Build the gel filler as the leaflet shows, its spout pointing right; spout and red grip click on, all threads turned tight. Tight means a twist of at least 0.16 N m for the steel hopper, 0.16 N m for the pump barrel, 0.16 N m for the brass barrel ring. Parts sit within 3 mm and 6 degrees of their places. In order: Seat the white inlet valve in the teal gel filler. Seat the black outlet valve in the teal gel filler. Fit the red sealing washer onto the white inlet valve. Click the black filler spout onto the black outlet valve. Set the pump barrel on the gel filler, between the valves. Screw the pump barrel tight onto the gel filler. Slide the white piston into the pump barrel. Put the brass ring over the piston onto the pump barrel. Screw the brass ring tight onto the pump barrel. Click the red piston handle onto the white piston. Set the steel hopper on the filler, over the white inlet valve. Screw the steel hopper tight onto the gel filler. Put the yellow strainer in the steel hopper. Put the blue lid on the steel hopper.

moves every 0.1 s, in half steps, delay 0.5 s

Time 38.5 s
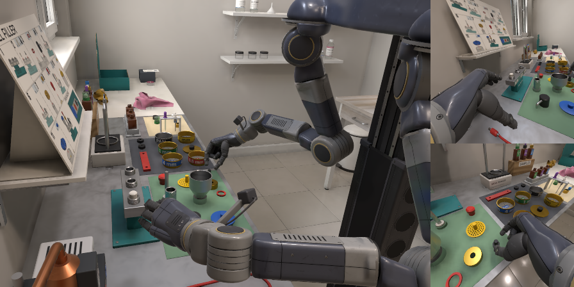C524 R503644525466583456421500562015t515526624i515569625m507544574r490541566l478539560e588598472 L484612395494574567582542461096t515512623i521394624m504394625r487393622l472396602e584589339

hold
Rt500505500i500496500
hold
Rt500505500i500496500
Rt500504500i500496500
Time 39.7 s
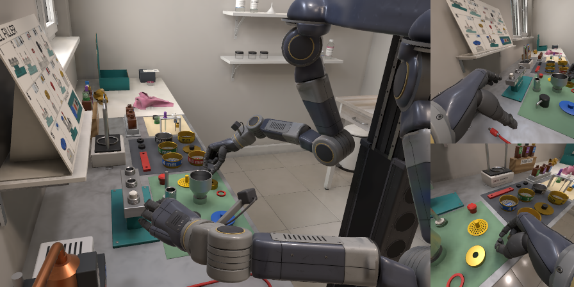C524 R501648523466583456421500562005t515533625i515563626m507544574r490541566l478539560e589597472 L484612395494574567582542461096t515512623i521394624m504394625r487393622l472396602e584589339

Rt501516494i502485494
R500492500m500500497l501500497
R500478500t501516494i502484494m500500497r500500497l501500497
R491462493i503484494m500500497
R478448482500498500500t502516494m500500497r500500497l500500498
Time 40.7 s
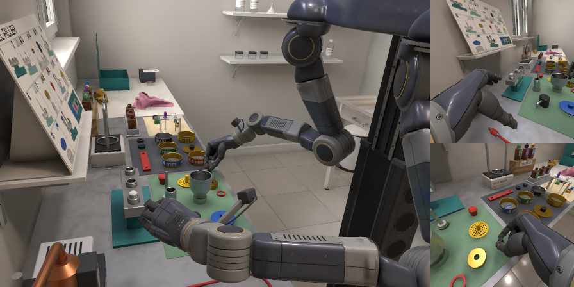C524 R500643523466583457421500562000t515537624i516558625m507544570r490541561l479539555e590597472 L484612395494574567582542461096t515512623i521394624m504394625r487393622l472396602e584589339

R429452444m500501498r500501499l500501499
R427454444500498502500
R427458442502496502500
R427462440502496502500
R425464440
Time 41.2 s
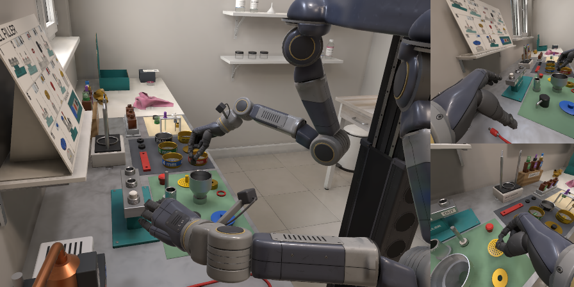C524 R485627510467584457420499560000t515537624i516558625m507544565r490541557l479540552e587599475 L484612395494574567582542461096t515512623i521394624m504394625r487393622l472396602e584589339

R423470440500496502500
R423476440502496502500
R429484444
R440496450500498502500
R458510465
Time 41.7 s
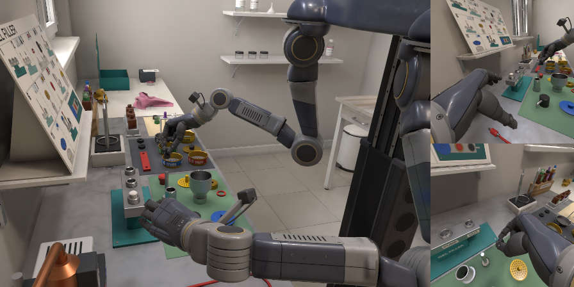C524 R462614492468585458418497557000t515537624i516558625m507545563r490542556l478541551e568604483 L484612395494574567582542461096t515512623i521394624m504394625r488393622l472396602e584589339

R478518480
R491516493
hold
hold
R502500500502500500500
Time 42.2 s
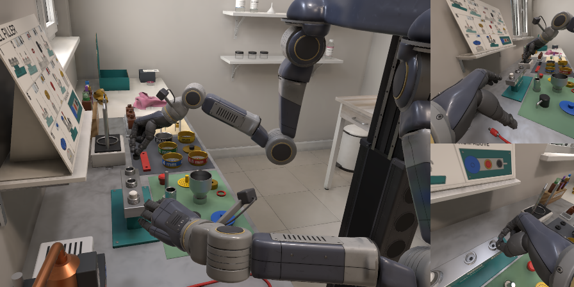C524 R444610478469585458416496555000t515537624i516558625m507545563r490542556l478541551e552604484 L484612395494574567582542461096t515512623i521394624m504394625r487393622l472396602e584589339

hold
hold
R504504502498500500500
R506508501496500502500
R506510501496500502500
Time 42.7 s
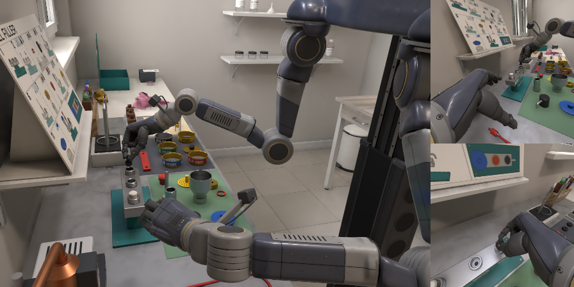C524 R440613475468585458416496555000t515537624i516558625m507545563r490542556l478541551e551604484 L484612395494574567582542461096t515512623i521394624m504394625r488393622l472396602e584589339

R504510502496500500500
R502512502
R502514502
R502518502
R502520502
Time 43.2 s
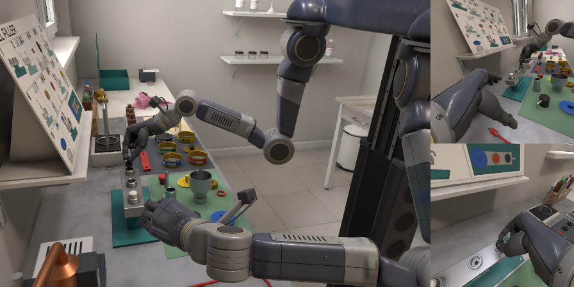C524 R441615475468585457416496554000t515537624i516558625m507545563r490542556l478541551e552604484 L484612395494574567582542461096t515512623i521394624m504394625r487393622l472396602e584589339

R502516502
hold
hold
hold
Rt502513496i502488496r500501499l500501500
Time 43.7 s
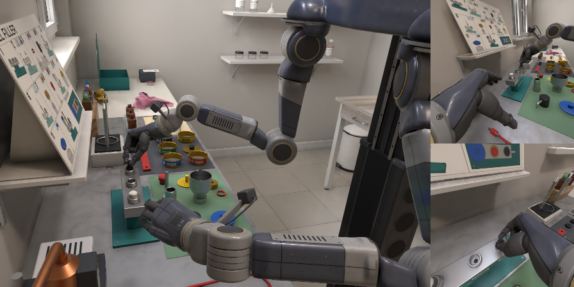C524 R441619475468584456416497555000t515537624i516557625m507545563r490542556l478541551e554604484 L484612395494574567582542461096t515512623i521394624m504394625r487393622l472396602e584589339

Rt501504499i501496499r500501500
Rt500499500i500501500r500499500l500499500
Rt500498500i500502500r500499500l500499500
Rt499497500i499503500
Rt500496500i499504500
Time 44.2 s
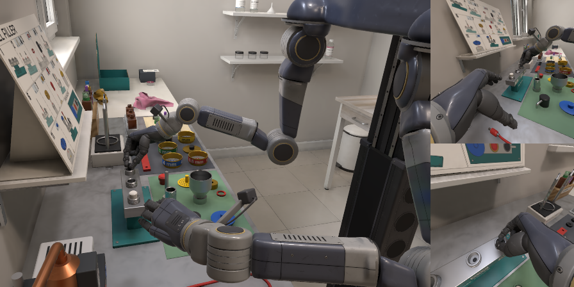C524 R441620475468584456416497555000t515537624i516558625m507545563r490542556l478541551e554604484 L484612395494574567582542461096t515512623i521394624m504394625r487393622l472396602e584589339

hold
Rt500497500m500498503r500499502l501499503
Rm500499504r500499506
Rm500499508r500499505l501498504
R502496500l501499505
R502488502r500500502
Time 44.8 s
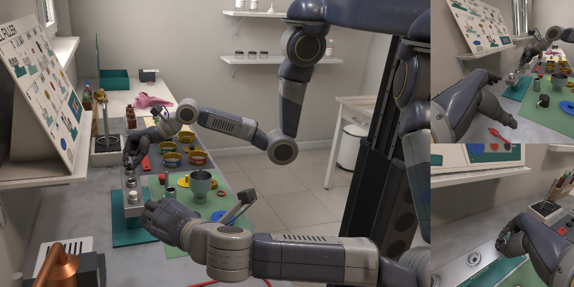C524 R441621475468584456416497555005t515533624i515561626m507545563r490541556l478541551e555604484 L484612395494574567582542461096t515512623i521394624m504394625r487393622l472396602e584589339

R501480506m499500502r500500502
R501478508m499500502r500500502
R501482506r500500502l500500501
R500488504m500500502r500500502
Rr500500502
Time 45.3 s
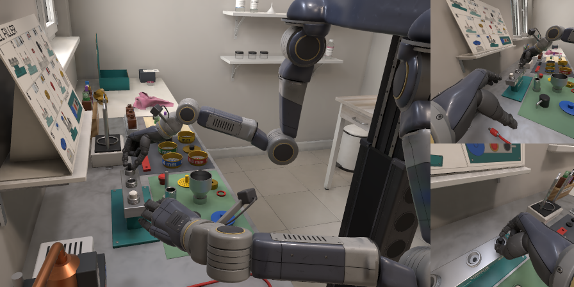C524 R441620475468584456416497555008t515530624i515564626m507543571r490540562l479538557e554604484 L484612395494574567582542461096t515512623i521394624m504394625r487393622l472396602e584589339

hold
hold
Rt500505500i501494500
hold
Rt500505500i501494500
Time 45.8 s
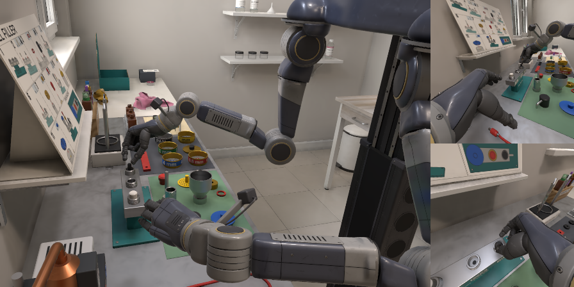C524 R441616477468584456416497555008t515530624i515564626m506543573r490540564l479538559e553604484 L484612395494574567582542461096t515512623i521394624m504394625r487393622l472396602e584589339

Rt500505500i501494500
Rt500504500i501494500
Rt500504500i501494499
Rt500505500
hold
R502504500t500505498i500494498m500500499l500501500
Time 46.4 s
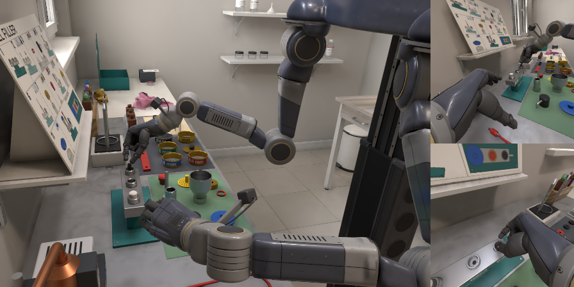C524 R441616477468584456416497555001t515535624i516558626m506543574r490540566l479539559e553604484 L484612395494574567582542461096t515512623i521394624m504394625r488393622l472396602e584589339

R502514502m500500497r500500497l500501498
R502520502
R502522502i501495499m500500497r500500497l501500497
R502524502t500509497i502489496m500500497r500501498l500501498
R500524500t500515494i503483493m500500497r500500497l500501498
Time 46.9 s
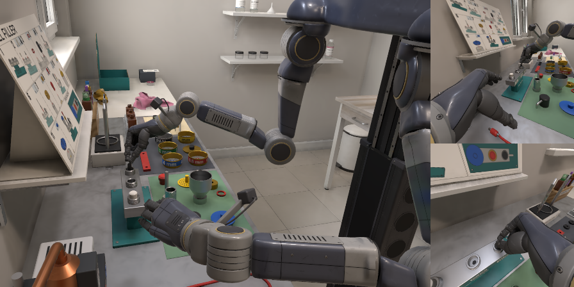C524 R441616477468584456416497555000t515540625i517553626m506543574r490540566l479539559e553604484 L484612395494574567582542461096t515512623i521394624m504394625r487393622l472396602e584589339

R500516500t499516494i503482492m500500497l500501498
R500504498m500500497r500500497l500501498
R498490498m500500497l500501498
R500480498m500500497r500501497l500501498
R504478500m500500497l500501498
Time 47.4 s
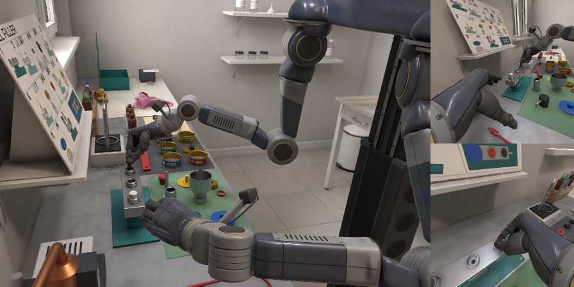C524 R441618477467583456416496555000t518541624i517551625m506543570r490541562l479540556e554604484 L485612395494574567581543461096t515512623i521394624m504394625r487393622l472396602e583589339

Rm500501498r499501498
R502494502r499501499l500500499
Rm500501499r499501499
Rr500502499
hold
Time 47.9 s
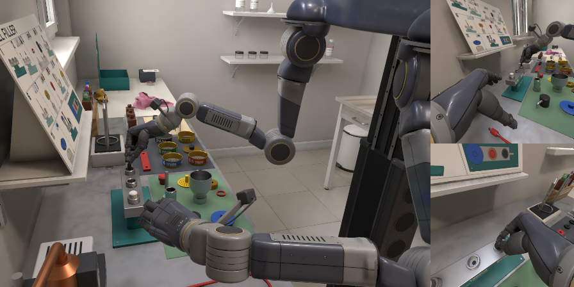C524 R440616476468584456416497555000t516541624i518550625m506543565r491541558l478541553e552604484 L484612395494574567582542461096t515512623i521394624m504394625r488393622l472396602e584589339

Rt500512495i501488495m500501499r500501499l500500499
Rt500505498i500498499
Rt499486503i499520504m500499503r500499501
Rt498463503i497543502m500498507r500500503l501499502
Rt499452500i498547499m500499509r500499505l501499503
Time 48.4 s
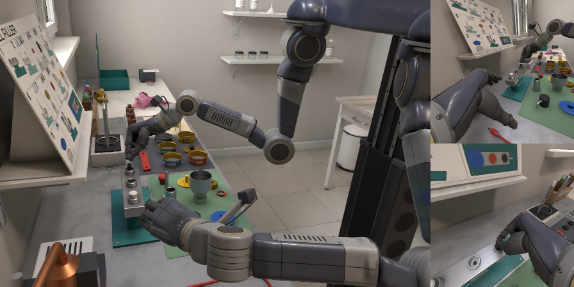C524 R441614476468584456416497555000t516541624i518550625m506545563r490542556l478542551e552604484 L484612395494574567582542461096t515512623i521394624m504394625r487393622l472396602e584589339

Rt501465498i500533496m500500505r500498505l501498507
Rt501477495i501519495m500500506r500499504l500499504
hold
Ri500506498r500500502l500500502
Rr500500502
Rr500500502
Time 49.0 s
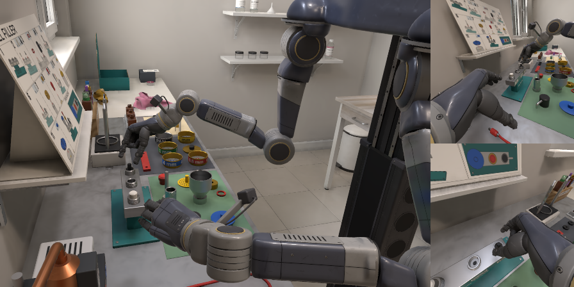C524 R441614477468584456416497555041t514510627i514588628m506544569r490543558l478541552e552604484 L484612395494574567582542461096t515512623i521394624m504394625r488393622l472396602e584589339

Rr500500502l501500501
Rt500501501
Rl500500501
Rr500499501l500499501
hold
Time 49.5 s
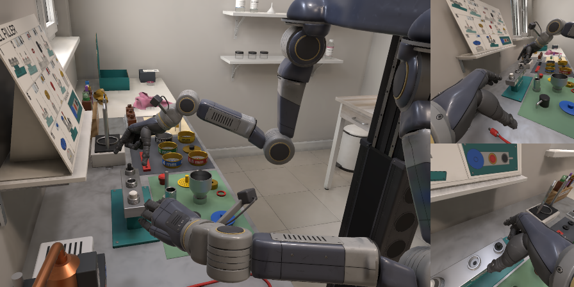C524 R441614477468584456416497555072t515487622i515604624m506544574r490541564l478540558e552604484 L484612395494574567582542461096t515512623i521394624m504394625r488393622l472396602e584589339

hold
R512490503t500509501i500495501
R523482505502502500500t500515501i500488501
R542478511504510498500t500514499i500488501
R558480514506516495500t500511494i500492499
R566482515509522493500t500511488i500491490
R570486514511528489500t501511484i500489484
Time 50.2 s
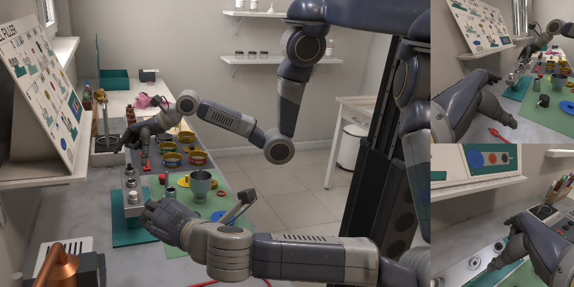C524 R441614477468584456416497555070t515488623i515604624m506544574r490540566l478539560e552604484 L484612395494574567582542461096t515512623i521394624m504394625r488393622l472396602e584589339

R572492516511532487500t501508489i501490484
R572494516511532487500t500505493i500498492
R572498518509530487500i501497496
R572502518509530487500t500507498i501493497m500500499r500500499l500501499
R572506518508532485500t500501500i500498499m500500499r500500501l501500500
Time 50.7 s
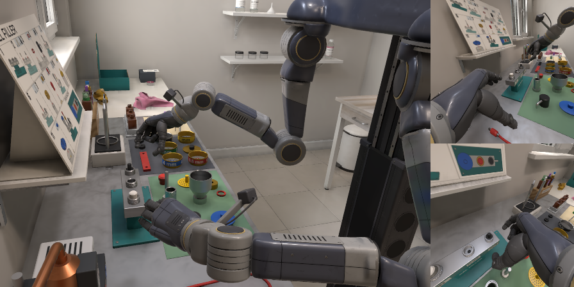C524 R455609480466588466425497566038t516511616i515584621m506544574r490540566l478539560e560604484 L484612395494574567582543461096t515512623i521394624m504394625r487393622l472396602e584589339

R570508518508532485500m499500500
R570512516506530483500i500502501m500500501r500500501
R570516516504530483500
R569522518504532483500
R566526517504532483500
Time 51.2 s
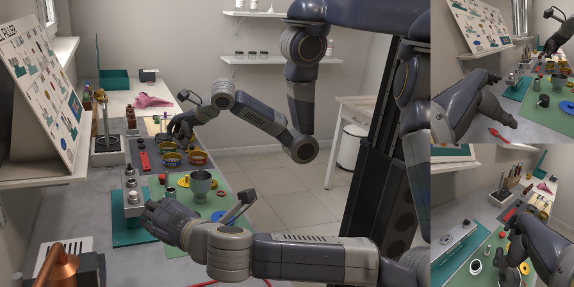C524 R475609485469594484447498585024t516520606i517574607m506544574r490540565l478539559e569604486 L484612395494574567582542461096t515512623i521394624m504394625r487393622l472396602e584589339

R562532517502530484500
R560540517502530482500
R554548514500532482500
R546554513500532484500
R538566512498528484500
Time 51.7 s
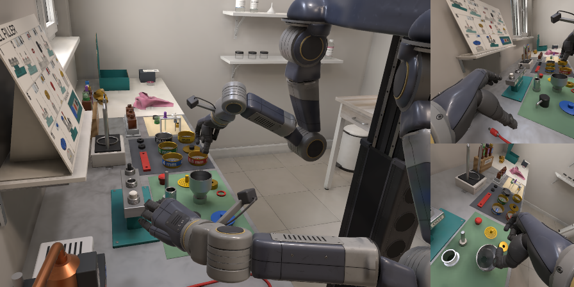C524 R496614491481598497478499597026t516518607i517576608m506544575r490540566l479539560e576602489 L484612395494574567582542461096t515512623i521394624m504394625r487393622l472396602e584589339

R527576509498524486500
R517574504499516492500
R506564501
R502548502
R502532502
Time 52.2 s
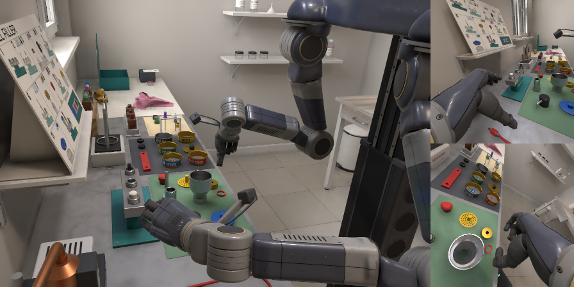C524 R509626495495600501504499600026t516518607i517576608m506544575r490540566l479539560e580601489 L484612395494574567582542461096t515512623i521394624m504394625r488393622l472396602e584589339

R502516502
hold
hold
hold
hold
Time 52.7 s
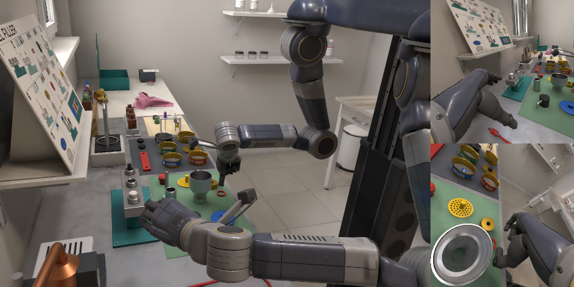C524 R512644495500600500514500599026t516518607i517576608m506544575r490540566l479539560e583600489 L484612395494574567582542461096t515512623i521394624m504394625r487393622l472396602e584589339

R500512500
R500526498
R502538498
R500544498
R502538498
R502526500498502500500
R502518502
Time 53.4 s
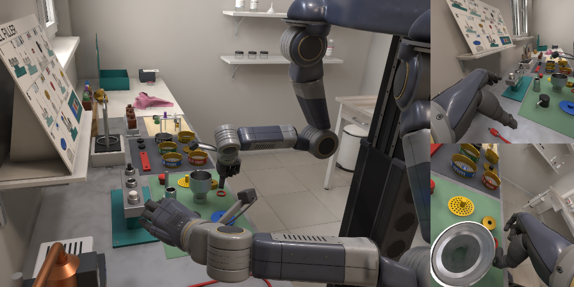C524 R512646495500600500513500599026t516518607i517576608m506544575r490540566l479539560e584600489 L484612395494574567582542461096t515512623i521394624m504394625r487393622l472396602e584589339

R500512502
R500506500
hold
Ri499500501
hold
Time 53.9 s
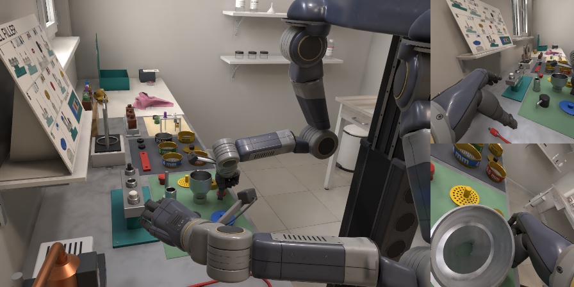C524 R512656495500600500514500599026t516518607i517576608m506544575r490540566l479539560e583600489 L484612395494574567582542461096t515512623i521394624m504394625r487393622l472396602e584589339

Rt501504500i500497501
Rt501505500i500496501
hold
Ri501495501
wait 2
Rt500496500i501495501
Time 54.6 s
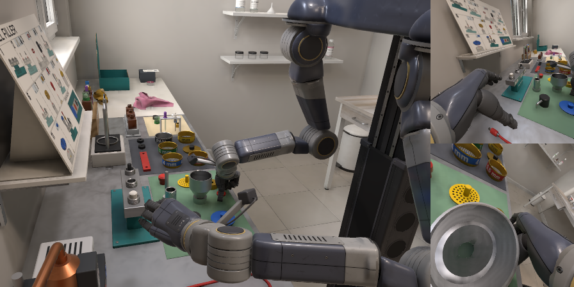C524 R512657495500600500515500599025t516520606i516575607m506544575r490540566l479539560e583600488 L484612395494574567582543461096t515512623i521394624m504394625r488393622l472396602e584589339

hold
hold
Ri500495500
hold
hold
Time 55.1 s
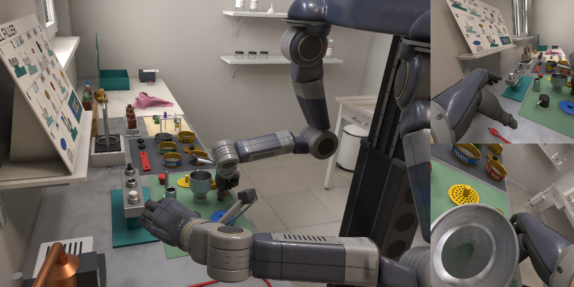C524 R512657495500600500515500599020t517523606i517572607m506544575r490540566l479539560e583600489 L484612395494574567582543461096t515512623i521394624m504394625r487393622l472396602e583589339

Ri501496501
R502504498500498500500
Ri500496501
Ri500496500
Ri500495500
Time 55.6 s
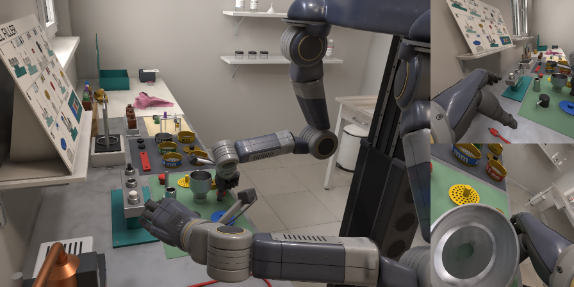C524 R512657495500600500515500599021t516520606i517568607m506544575r490540566l479539560e583600488 L484612395494574567582542461096t515512623i521394624m504394625r487393622l472396602e583589339

hold
Ri500500501
Rt500502500i500499500m500500499r500500499l500500499
Rt500504499i500497499m500500497r500500497l500500497
R502498498
